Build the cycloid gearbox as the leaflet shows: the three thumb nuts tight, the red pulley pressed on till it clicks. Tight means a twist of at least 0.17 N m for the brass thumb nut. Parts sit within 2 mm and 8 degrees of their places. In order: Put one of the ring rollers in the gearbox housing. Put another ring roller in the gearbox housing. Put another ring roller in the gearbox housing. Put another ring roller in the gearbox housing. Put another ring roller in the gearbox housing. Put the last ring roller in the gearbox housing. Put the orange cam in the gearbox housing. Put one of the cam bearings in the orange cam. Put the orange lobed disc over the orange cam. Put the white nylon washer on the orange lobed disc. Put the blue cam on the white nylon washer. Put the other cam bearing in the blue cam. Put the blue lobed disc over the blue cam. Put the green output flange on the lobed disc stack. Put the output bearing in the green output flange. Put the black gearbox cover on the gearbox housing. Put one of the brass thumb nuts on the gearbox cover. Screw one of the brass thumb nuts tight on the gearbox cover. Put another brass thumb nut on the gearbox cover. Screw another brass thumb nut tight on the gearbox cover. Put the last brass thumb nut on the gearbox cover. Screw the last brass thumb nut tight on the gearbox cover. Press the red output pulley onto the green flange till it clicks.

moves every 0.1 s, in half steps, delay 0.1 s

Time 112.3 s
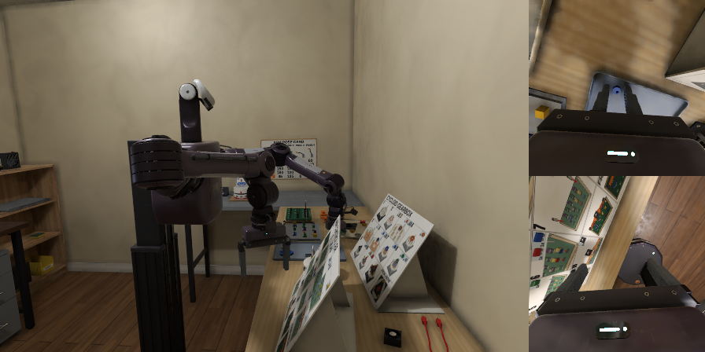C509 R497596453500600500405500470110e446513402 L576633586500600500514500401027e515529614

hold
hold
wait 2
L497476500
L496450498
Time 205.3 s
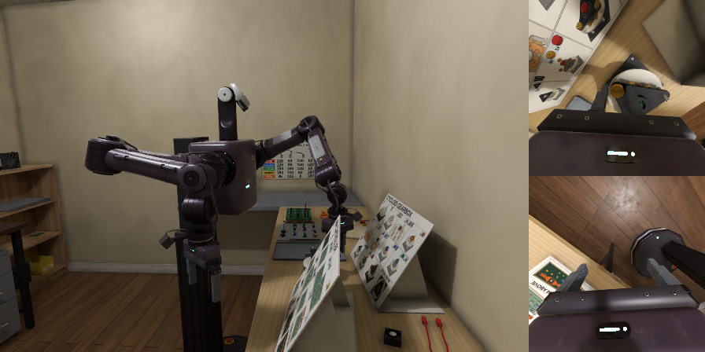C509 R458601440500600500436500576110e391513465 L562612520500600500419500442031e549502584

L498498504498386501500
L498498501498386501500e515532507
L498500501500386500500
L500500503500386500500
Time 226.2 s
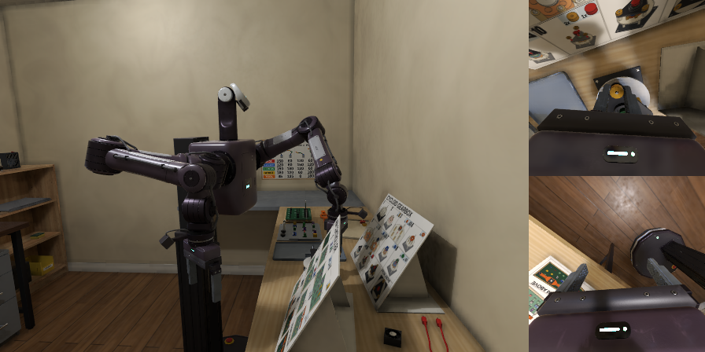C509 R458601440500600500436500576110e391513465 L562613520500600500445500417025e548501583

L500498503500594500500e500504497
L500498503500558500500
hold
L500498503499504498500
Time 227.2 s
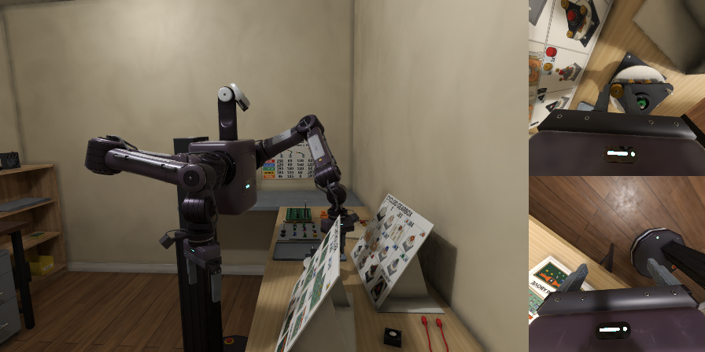C509 R458601440500600500436500576110e391513465 L562613520500600500406500466024e548500583

hold
hold
L498498501500492500500
L498498501500452500500
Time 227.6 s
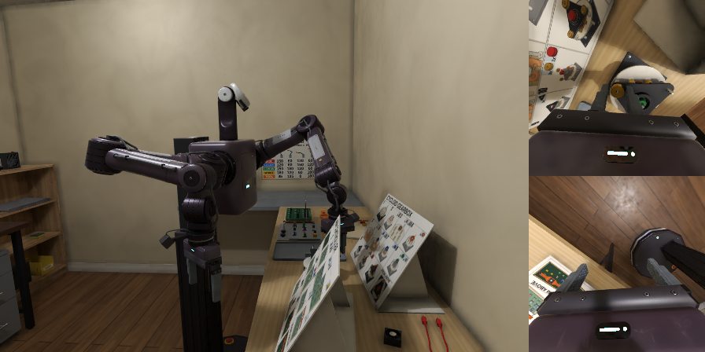C509 R458601440500600500435500576110e391513465 L562612521500600500406500466031e548500583

L498500504500408500500
L498500504500388500500
L500500503500386500500
L500498503500386500500
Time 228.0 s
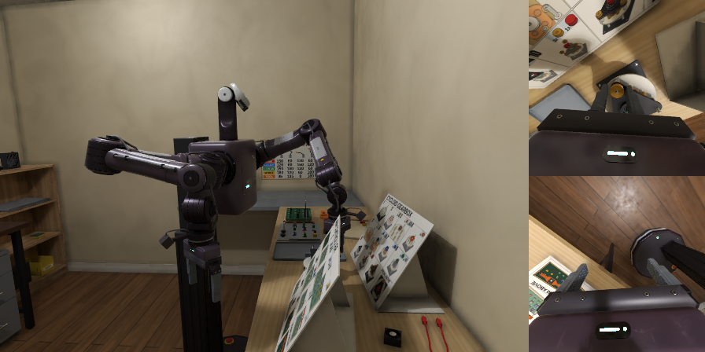C509 R458601440500600500436500576110e391513465 L562612521500600500449500414031e552507587

L500498503500386500500e513530508
L497500502500386500500
L498500501500384500500
L500498503500384500500
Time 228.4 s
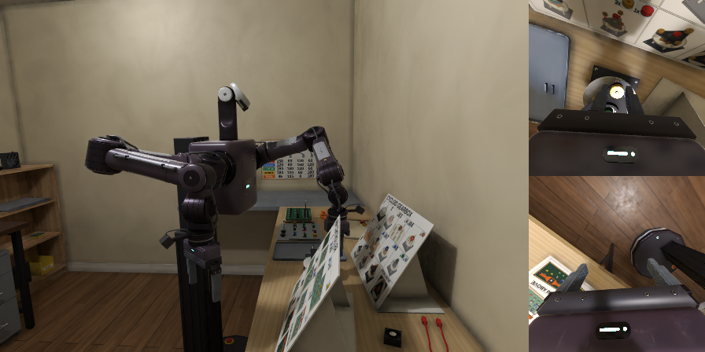C509 R458601440500600500436500576110e391513465 L562612521500600500523500403031e555513589

L498498504500386500500e506522505
L497500502500386500500e500506497
L498498501500386500500e497498492
L498498501500386500500e499504496
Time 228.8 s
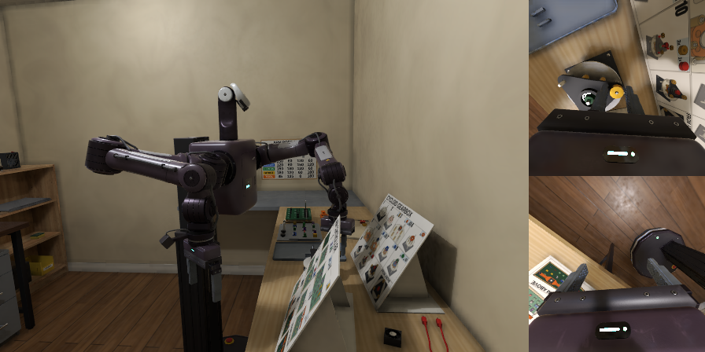C509 R458601440500600500436500576110e391513465 L562613521500600500590500456031e556518590

L500498503500384500500e500502500
L500498503500384500500e500502500
L500498503499394498469e499498498
L498500501499434498500
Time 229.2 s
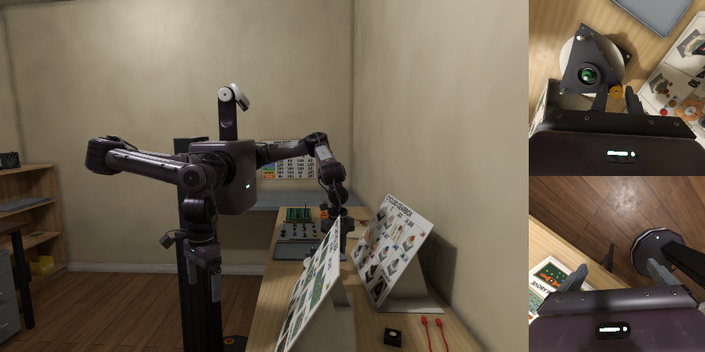C509 R458601440500600500435500576110e391513465 L562612521500600500591500541031e556518590

L498500501500476500500
hold
L500498503
hold
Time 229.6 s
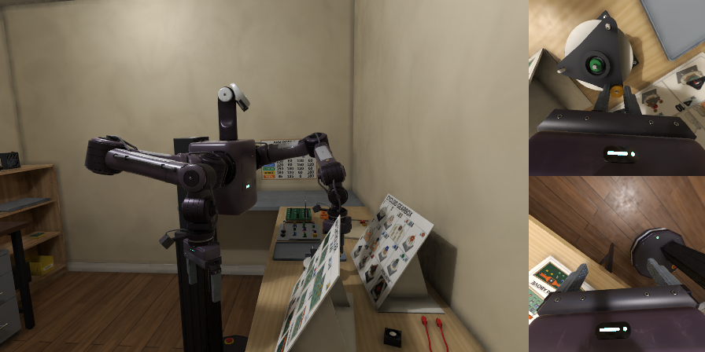C509 R458601440500600500436500576110e391513465 L562613520500600500575499566024e556518590

L500498503498508501500
L500498503500548500500e495482496
L500498503500590500500
L498498504500608500500
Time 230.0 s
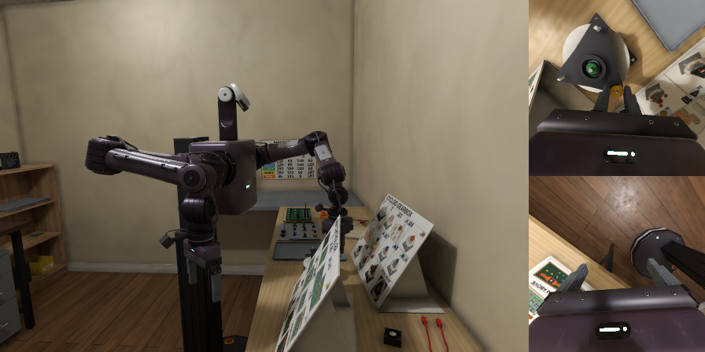C509 R458601440500600500436500576110e391513465 L562613520500600500589500546024e556517590

L499498506500614497500e486464488
L501498504500614497500
L500498503502612499500
L500498503500612500500e480466482
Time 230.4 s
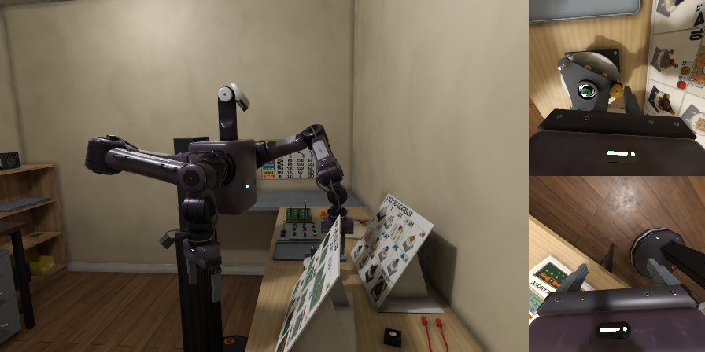C509 R458601440500600500436500576110e391513465 L562613521500600500593500464024e553510588

L500498503499614498500
L500498503499614498500
L498498501500612500500
L498498501500612500500e485482486
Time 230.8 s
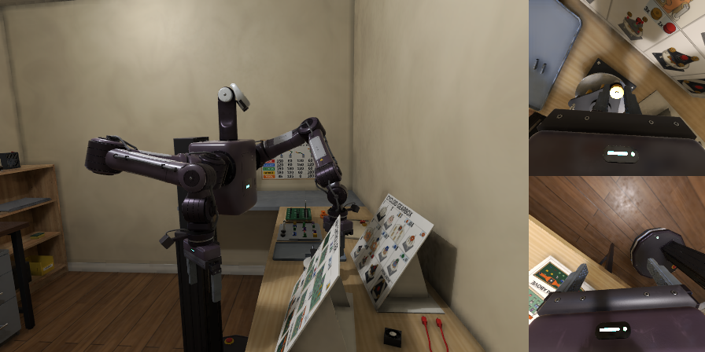C509 R458601440500600500435500576110e391513465 L562613521500600500534500406024e549503585

L497498502499612498500e495494493
L500498503499612498500e502502499
L500498503500612500500e499502496
L500498503500612500500e498500497
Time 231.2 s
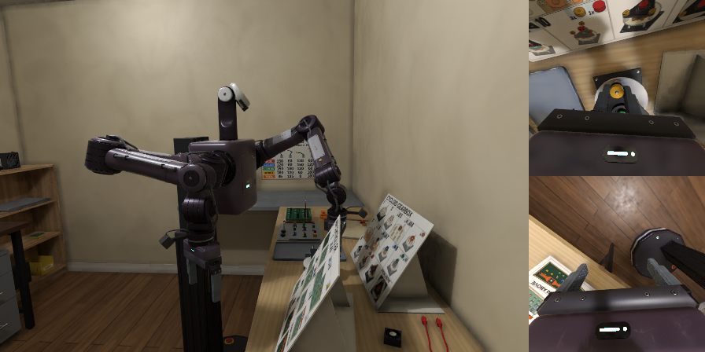C509 R458601440500600500436500576110e391513465 L562613520500600500452500412025e548500583

L498498504502606499500e500504497
L498498504500564500500
L500498503500522500500
L500498503500504500500
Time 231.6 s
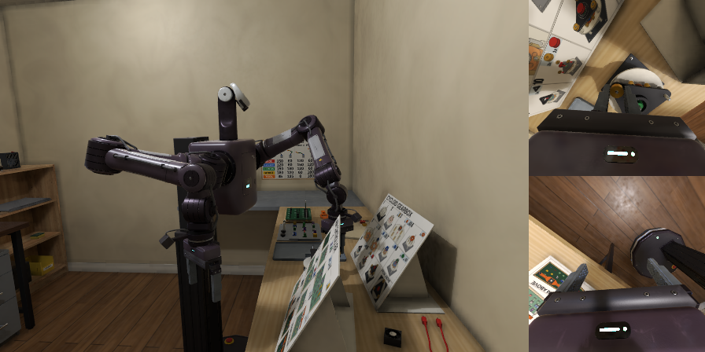C509 R458601440500600500436500576110e391513465 L562613520500600500411500455024e548500583

hold
L500498503500500500515
L500498503500500500507
hold
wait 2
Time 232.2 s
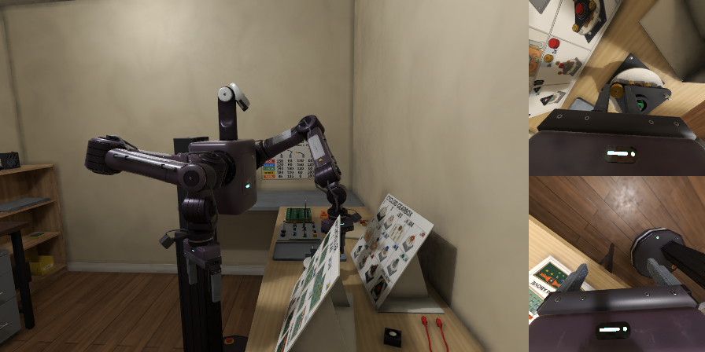C509 R458601440500600500436500576110e391513465 L562613520500600500410500455029e548500583

hold
L498496501
L498476501
L500456507499498498505
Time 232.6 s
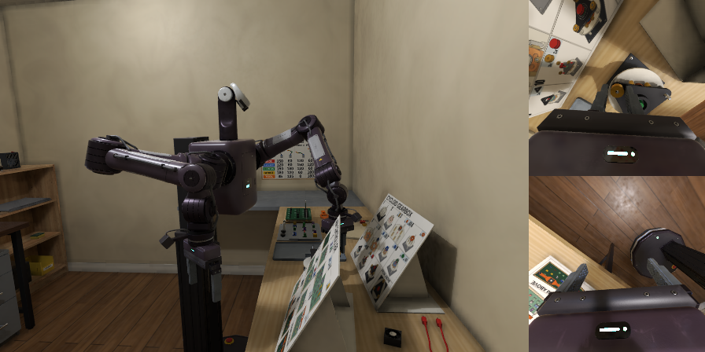C509 R458601440500600500435500576110e391513465 L562612520500600500410500455031e548500583

L510446535499484498500
L519446565500466500500
L530466591500452500500
L538492608501444502500
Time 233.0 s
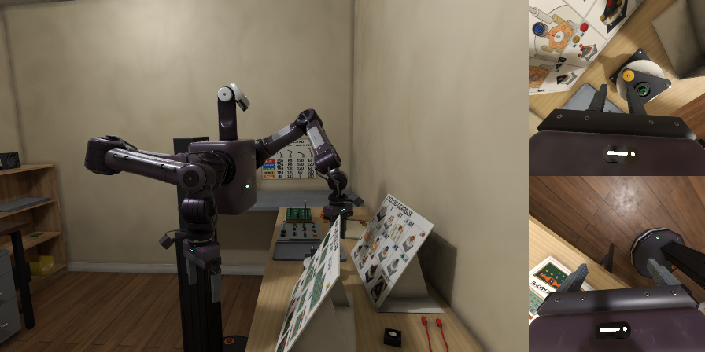C509 R458601440500600500436500576110e391513465 L565601530501600500420501440036e548494593

L540504611500440503500
L540506611500440500500e517524600
L538504613500440500500e515540607
L538504613500440500500e505538604
